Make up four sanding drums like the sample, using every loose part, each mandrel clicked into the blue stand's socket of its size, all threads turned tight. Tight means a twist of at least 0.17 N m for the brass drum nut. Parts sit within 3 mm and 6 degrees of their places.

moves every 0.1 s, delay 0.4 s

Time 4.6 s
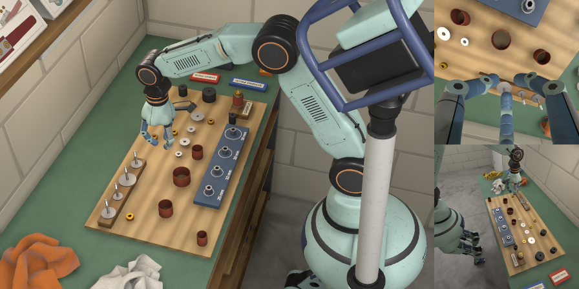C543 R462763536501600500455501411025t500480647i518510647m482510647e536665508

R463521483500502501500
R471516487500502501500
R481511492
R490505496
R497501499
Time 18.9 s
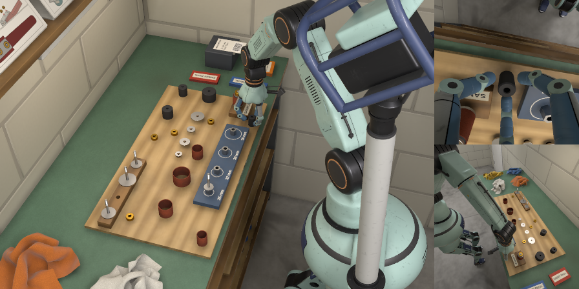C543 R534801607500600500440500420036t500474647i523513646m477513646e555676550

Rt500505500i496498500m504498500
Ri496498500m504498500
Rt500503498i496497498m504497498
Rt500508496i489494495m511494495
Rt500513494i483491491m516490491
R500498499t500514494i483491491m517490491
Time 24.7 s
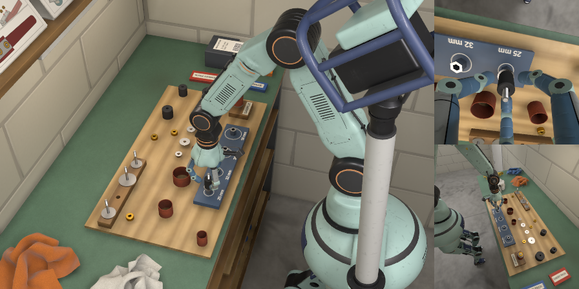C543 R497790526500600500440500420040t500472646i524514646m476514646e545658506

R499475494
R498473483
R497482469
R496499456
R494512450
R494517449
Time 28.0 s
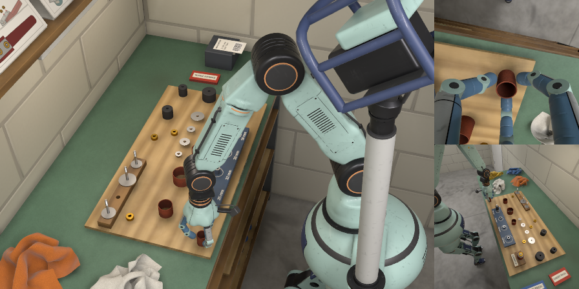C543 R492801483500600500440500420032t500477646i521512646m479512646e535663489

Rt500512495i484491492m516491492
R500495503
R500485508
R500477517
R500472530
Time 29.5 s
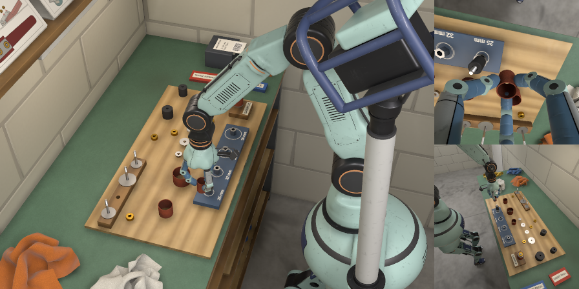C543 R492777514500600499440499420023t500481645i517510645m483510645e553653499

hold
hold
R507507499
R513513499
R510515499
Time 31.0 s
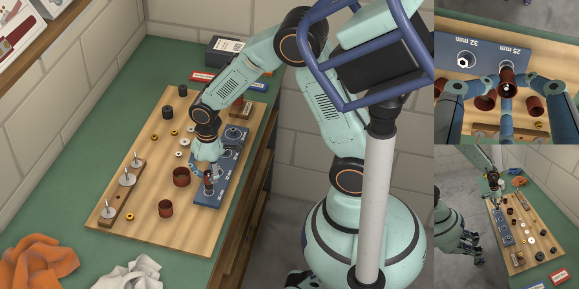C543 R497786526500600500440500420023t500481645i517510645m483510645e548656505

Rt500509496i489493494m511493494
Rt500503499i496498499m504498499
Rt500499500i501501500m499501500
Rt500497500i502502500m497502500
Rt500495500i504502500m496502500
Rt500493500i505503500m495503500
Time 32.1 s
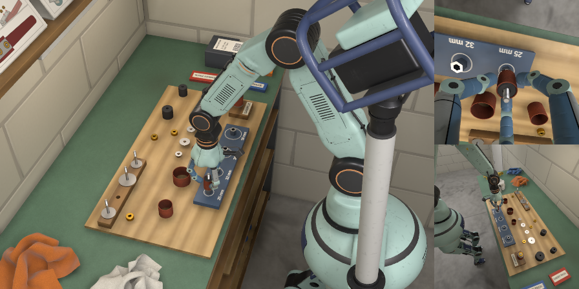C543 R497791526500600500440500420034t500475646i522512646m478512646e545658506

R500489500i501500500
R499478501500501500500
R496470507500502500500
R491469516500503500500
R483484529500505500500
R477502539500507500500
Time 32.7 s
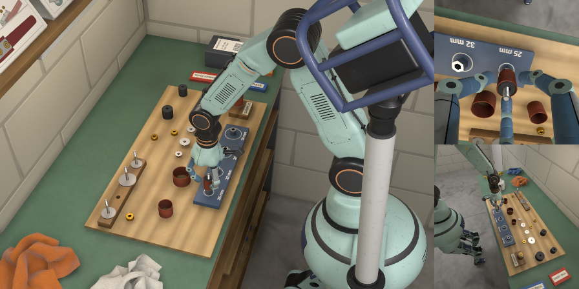C543 R497789526500600500440500420040t500472647i524514646m475514647e546657505

R474515543500508500500
R475520543500508500500
R476523542500508500500
R476524542501508500500
R477523539501507501500
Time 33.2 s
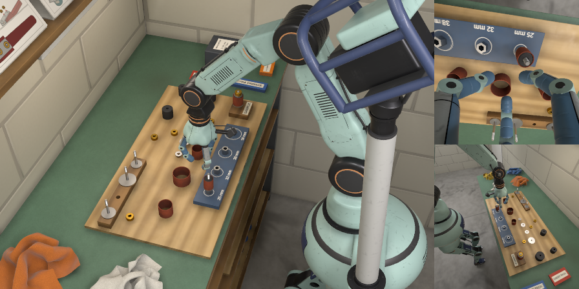C543 R490779537500600500434500425041t500472647i525514647m475514647e547658508

R479521536501506501500
R484517528501504501500
R490511518501502501500
R495506509
hold
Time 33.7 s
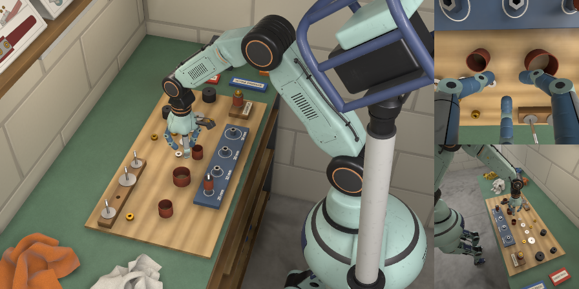C543 R477790560501600499424500435041t500472647i525514646m475514647e533673523

hold
hold
R500509500t500502499i497499499m503498499
R501517500t500507498i492496497m509495497
R501519500t500503499i497499499m503498499
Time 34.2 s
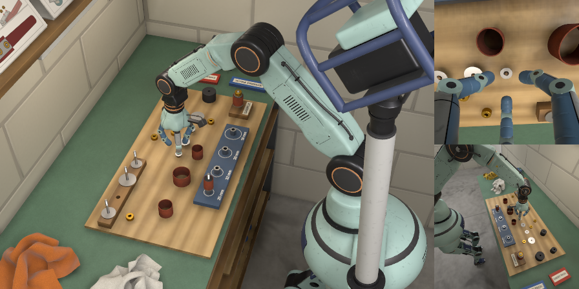C543 R472795569500600500422500438041t500472647i525514646m475514647e528680528

R500516501t500506498i492495497m508496497
R500514500t500500501i500500501m501500500
R500509500t500504499i495497499m506497498
Rt500496502i505503503m495503503
R500501500
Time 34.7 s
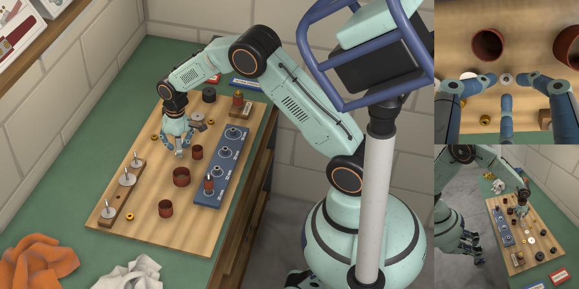C543 R472801569500600500422500438030t500477645i520512645m481511645e527683529

Rm494503502
hold
hold
R501500500
R502500500
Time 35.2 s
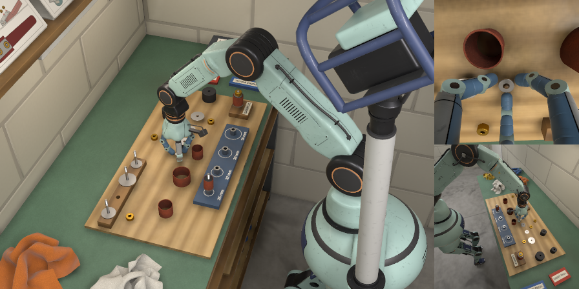C543 R472805569500600500422500438031t500476646i520512646m481512646e525685530

hold
hold
hold
Rt500505500i495497500m504498500
hold
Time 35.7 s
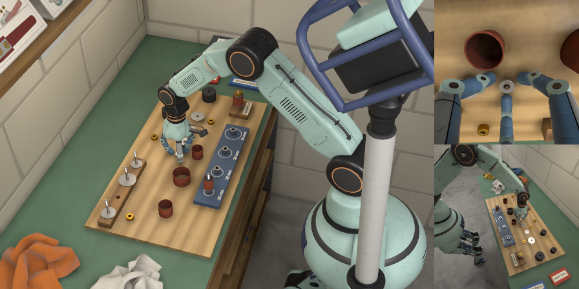C543 R473805569500600500422500438035t500475647i522513647m478513647e525685530

Rt500506500i495497500m504498500
Rt500504500i496497500m504497500
Rt500503499i496498498m503498499
Rt500506498i492495497m507496497
R500499500t500509496i488493494m511494495
R500495500m511494495
R501488498i490495495
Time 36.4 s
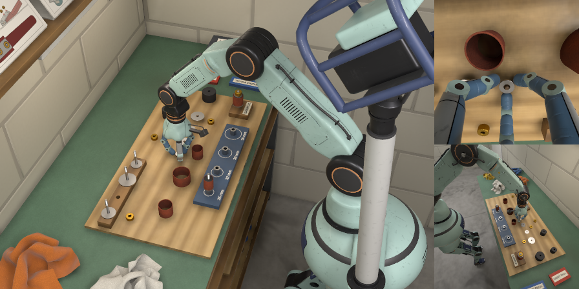C543 R473805569500600500422500438023t500481647i517510647m482510647e525685530

R503481495t500507497i491495495m509495496
R508474485t500506497i491495496
R514471472
R518470462i492496496m509496496
R520474458t500506498
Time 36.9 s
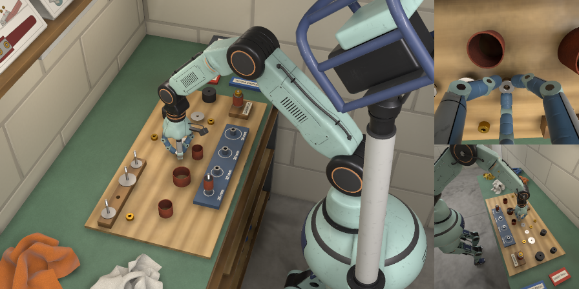C543 R473803569500600500422500438018t500484646i514508646m484509646e526683530

R521477457i491495496
R521479456
R521480456
R520481458t500505498i492496496m507496497
R516485466t500504498i493497497m506496497
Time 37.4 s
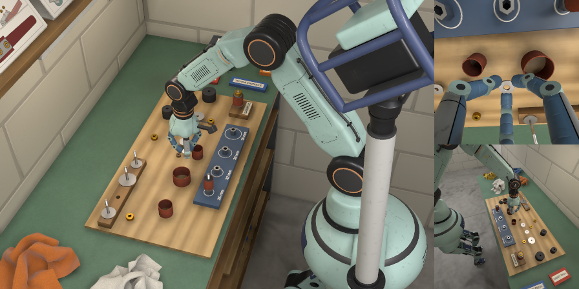C543 R480788553499600501422500438018t500483646i514508646m484509646e536668518

R511489476i494497497m506497497
R507494486
R503498494t500504498
Ri493497497
Rt500505498i492496496m507496497
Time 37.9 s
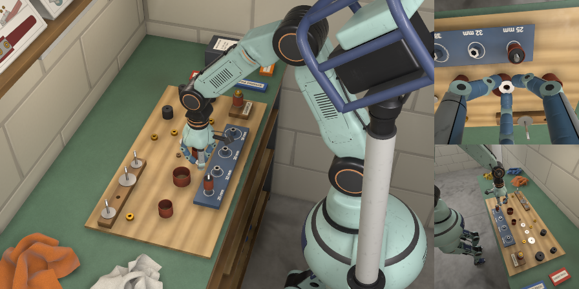C543 R491778531499600501422500438018t500483646i514508646m484509646e550656505

Rt500506498i491496496m508496497
R503502498t500506497m509496496
R510507496
R512510495t500505498m508496496
R508512497
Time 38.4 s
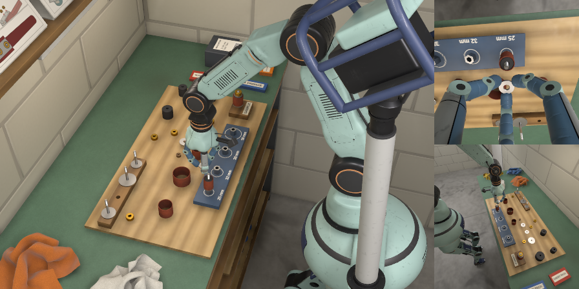C543 R493776527500600500422500438019t500483646i515508646m484509646e552654503

R502512499t500506498i491495496m509495496
R500511500m509496496
R500511500i492495496
R500512500t500505498i492496496m508497497
R500510500i495497498m505497498
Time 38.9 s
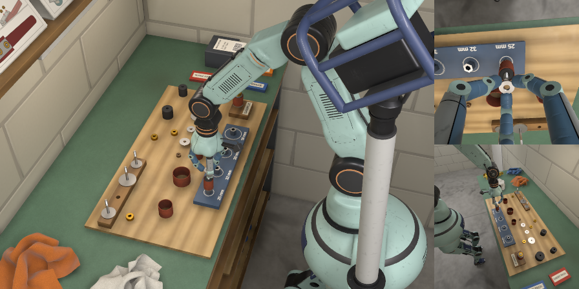C543 R497780526500600500422500438018t500483646i514509646m484509646e552654503

Rt500494502i507504503m494503503
Rt500493503i509504504m493503504
Rt500493503i510505504m492504504
Rt500493503i509505504
R500502500500501499500t500499501i506503503
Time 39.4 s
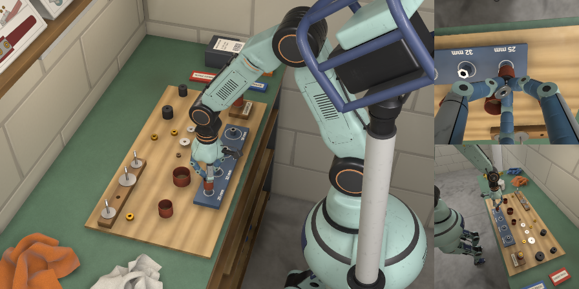C543 R497786526500600500422500438005t500488644i508505643m491506643e548656505

Rt500502499m495502502
Ri498499500m495502503
Ri497498499
Rt500502499m495503503
Ri498499499m495503503
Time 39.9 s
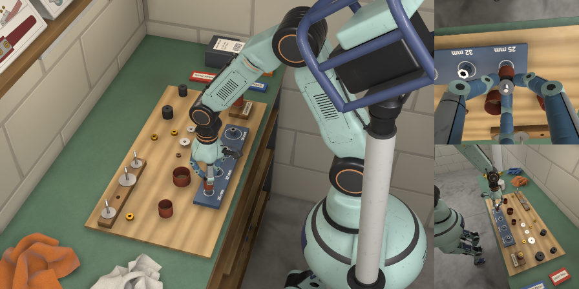C543 R497786526500600500421500438021t500480648i518510648m486508646e548656505

Rt500501499i500500499m493503503
Rt500492499i507504499m485508502
Rt500491499i508505499m484509502
Rt500493500i506504500m485508502
Rt500498500m499501499
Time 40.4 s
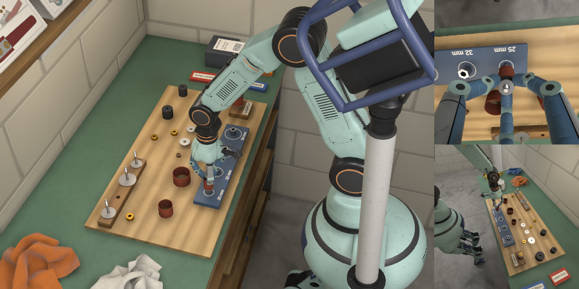C543 R497786526500600500421500439019t500482647i516509647m486508646e548656505

Rt500500501m505497499
hold
R499492500500499500500t500501500
R498480499500497500500
R485478494500491500500m501500500
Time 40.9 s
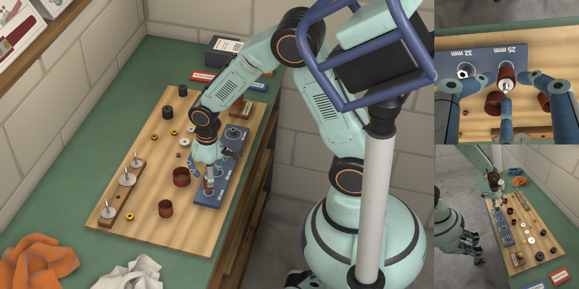C543 R497787526500600500421500439041t500473646i523513646m472516648e547657505

R465486487500483500500
R451497482499477500500
R447505481499472500500
R449510482500470500500
R449512481500468501500
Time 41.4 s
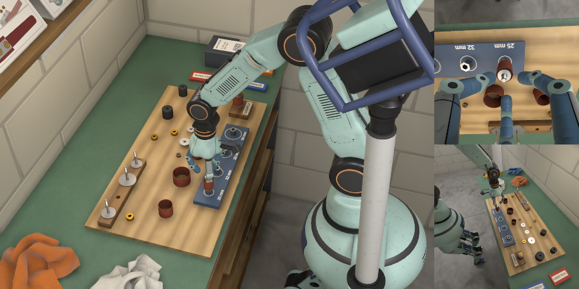C543 R494780525500600500425500434036t500474646i523513647m477513647e550655503

R450514481499469501500
R449516481499469501500
R451518482500472501500
R455520483500475501500
R467520488499481501500
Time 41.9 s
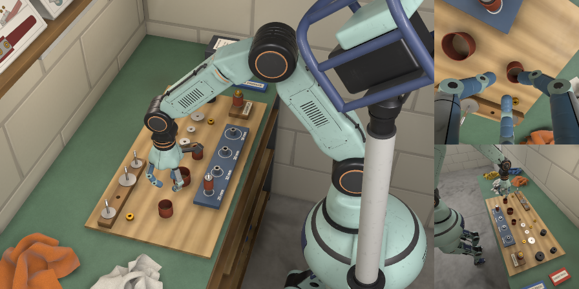C543 R466782514501600500469501405036t500474646i523513647m477513647e533666501

R479520493499488501500
R490514497500494501500
R497506499
hold
hold
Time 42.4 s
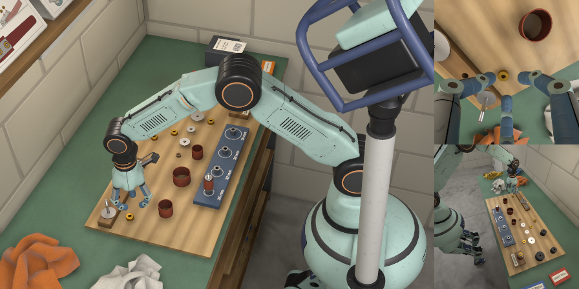C543 R442792505501600500517500401036t500474646i523513647m477513647e515683498

R500508501
R500517501
R500519500
R501517500
R501513500
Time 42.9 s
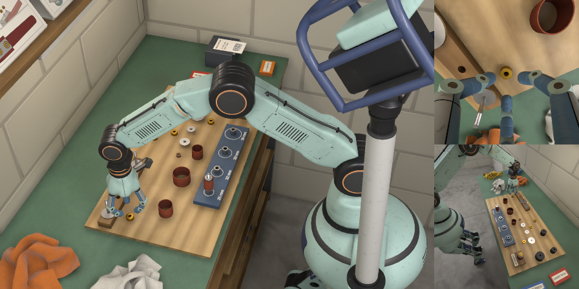C543 R440795504501600500522500403036t500474646i523513647m477513647e513687498

R500510500
R500505500
hold
hold
Rt500504500i496498500m504497500
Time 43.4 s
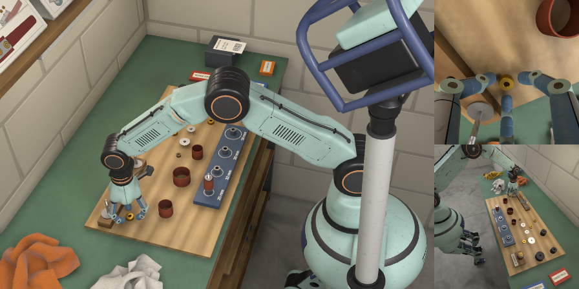C543 R440804505501600500522500403036t500474646i523513647m477513647e510691498

hold
Rt500504500i496497500m505497500
Rt500504500i496497500m505498500
Rt500504500i496497500m504498500
Rt500502499i496498498m504498498
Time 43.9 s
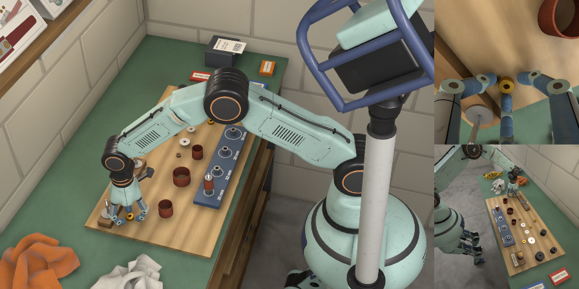C543 R440805505500600500522500403033t500476646i521512647m479512647e510691498

Rt500507497i490495495m510494495
Rt500512494i485491491m516491491
Rt500514493i483490490m518490490
Ri484491491
R503494501500498501500t500513494
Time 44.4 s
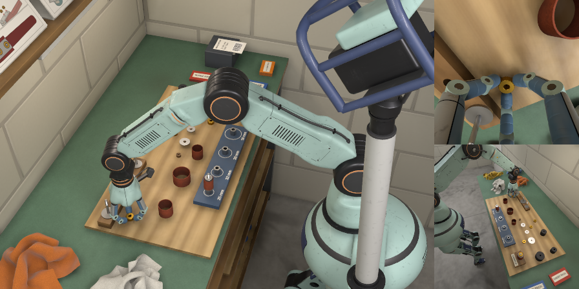C543 R440805505500600500522500403021t500481646i516509646m484509646e510691498

R508485503500496501500
R520476506500493500500m516489490
R533473510500489499500
R541472512500485499500
R545474514499482500500
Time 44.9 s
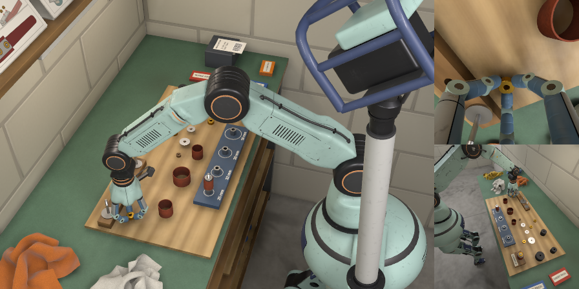C543 R441804505500600500524500403018t500483645i515508645m486509645e510690498

R547475514499480500500
R547476514500480499500
R547476514500480499500
R548477515500481499500
R548478515500482499500
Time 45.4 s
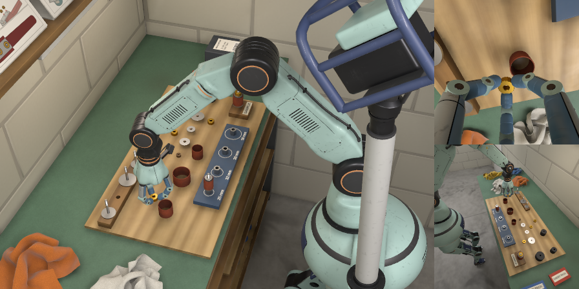C543 R461789511499600500549500413018t500482645i515508645m485509645e525672501

R545480513500484499500
R536486511500488498500
R526493508500492498500
R515499505500496499500
R506500502
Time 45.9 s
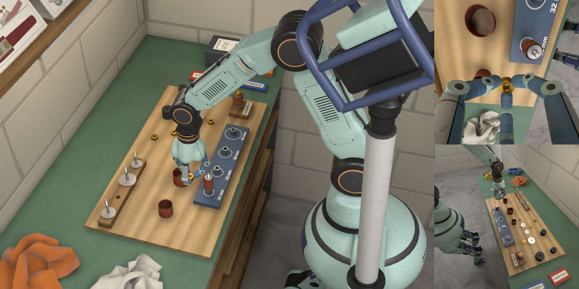C543 R486777519499600500576501435018t500482645i515508645m485509645e546657501

hold
hold
hold
R501505508
R502510514500501500500
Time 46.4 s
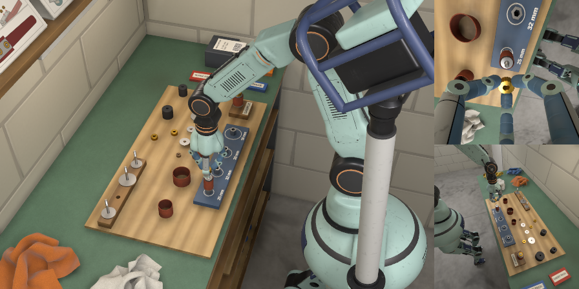C543 R496774522500600500582500443018t500482645i515508645m485509645e556652500

R501512511
R501511504
R501511500
R500510500i485492492m516488490
R500509500
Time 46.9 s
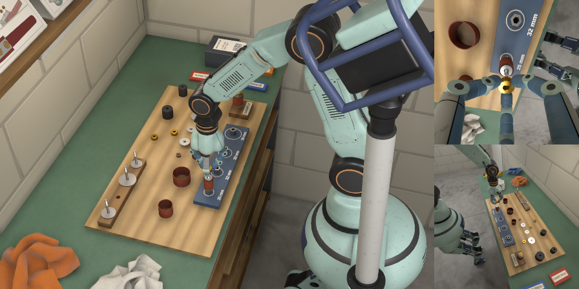C543 R497777525500600500582500442018t500482645i515508645m485509645e554653502

R500508500
R500505500
hold
R500500500
hold
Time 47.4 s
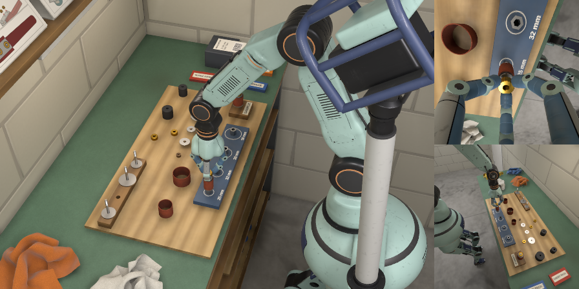C543 R497783526500600500582500442018t500482645i514508645m485508645e551655504

R500500500500504500500
R500500500500523500500
R500500500501544500500
R500500500501553499500
R500500500500555499500
R500500501500555500500
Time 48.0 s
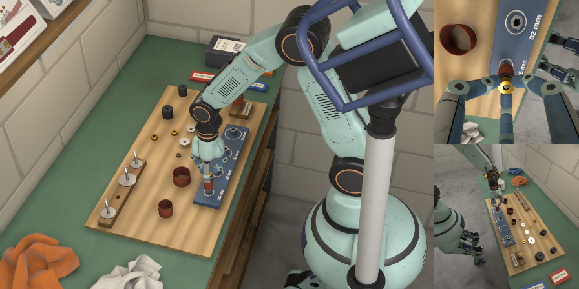C543 R497784526500600500580500440018t500482645i515508645m485508645e550655504

R500500501501555500500
R500500500501555500500
R500500500500554500500
R500500500500555500500
R500500500500556500500
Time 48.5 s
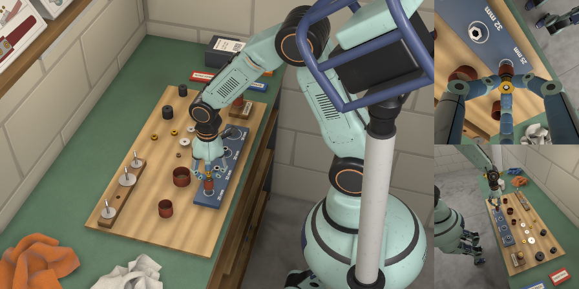C543 R497784526500600500498500400018t500483645i515508645m485508645e550656504

R500500500500555500500
R500500501500556500500
R500500500501554499500
R500500500501555499500
R501500500500556500500
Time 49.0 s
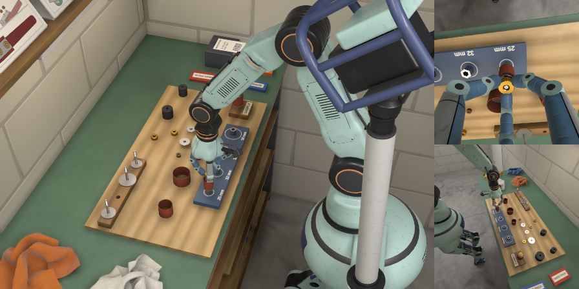C543 R497784526500600500413500450018t500483645i515508645m485508645e550656504

R501500500500555501500
R500500500501555500500
R500500500501555500500
R500500500500556500500
R501500500500556500500
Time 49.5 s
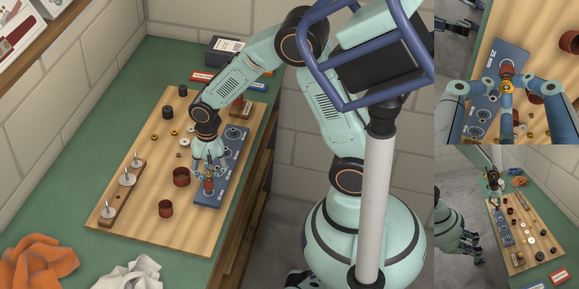C543 R497784526500600500414500551018t500483645i515508645m485509645e549656504

R500500500501554500500
R500500500501555500500
R500500500500555500500
R500500500500555500500
R500500500501556500500
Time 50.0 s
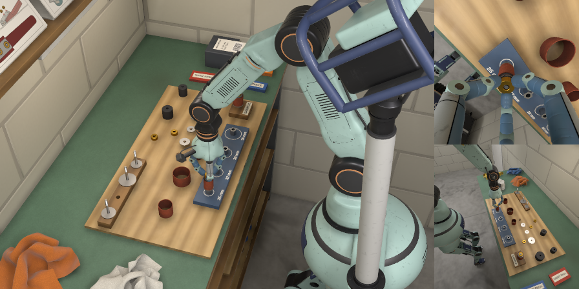C543 R497784526500600500500500600018t500483645i515508645m485509645e550656504

R500500500501555500500
R500500500501555500500
R500500500500551499500
R500500500500532499500t500514493i485492492m515487490
R500500500500511500500
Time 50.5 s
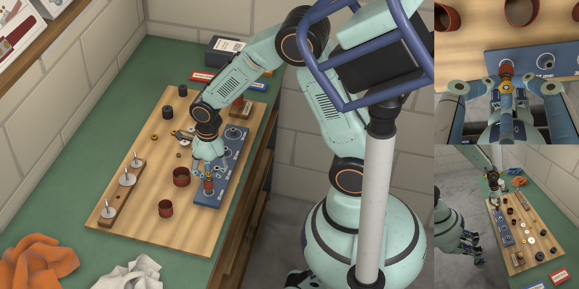C543 R497784526500600500587500550018t500483645i515508645m485509645e550656504

hold
hold
R500500500500500500500t500507497i492496497m508493496
Rt500501500i500500501m501500500
Rt500498500i502501500m498501500
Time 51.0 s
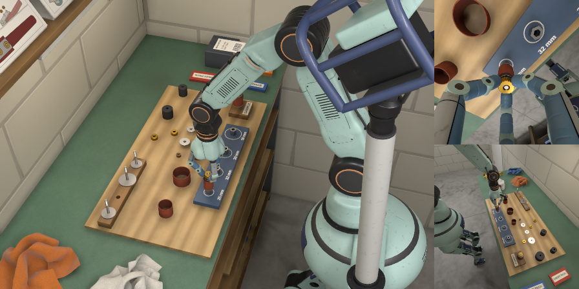C543 R497784526500600500598500482018t500483645i515508645m485508645e549656504

Rt500496500i503502500m497502500
Rt500496499i503502499m497502499
Rt500497500
Rt500498500i503502500m497502500
Rt500498501i503502501m497501501
R500500500500488500500t500498501
R500500500500466500500m498501501
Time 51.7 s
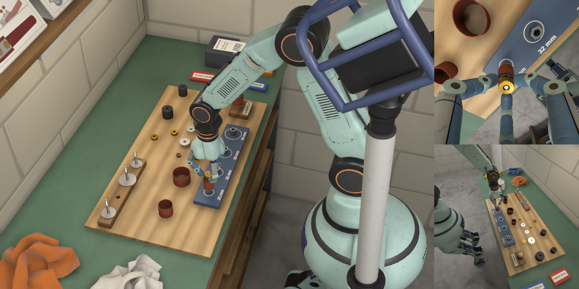C543 R497784526500600500598500482027t500478645i518510646m482511646e550656504

R500500500500451500500
R500500500500445500500t500499500i501501500
R500500500499445500500
R500500500499446500500
R500500500499445500500
R500500500499446500500
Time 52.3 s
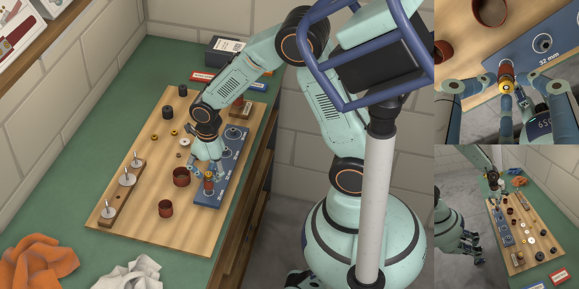C543 R497784526500600500597500526033t500475646i521512646m478512646e550656504

R500500500500445500500
R500500500500444500500
R500500500499446500500
R500500500499445500500
R500500500499444500500
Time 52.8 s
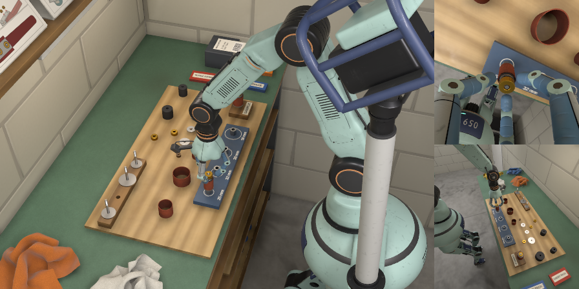C543 R497784526500600500528500596035t500475646i522513646m478513647e549656504

R500500500499446500500
R500500500499445500500
R500500500500446500500
R500500500500445500500
R500500500499446500500
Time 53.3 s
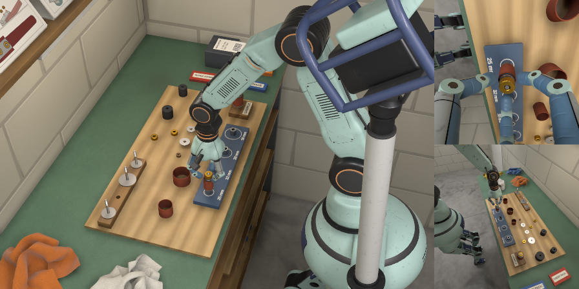C543 R497784526500600500431500572035t500475646i522513646m478513647e550656504

R500500500499446500500
R500500500500445500500
R500500500500445500500
R500500500499445500500
R500500500499445500500
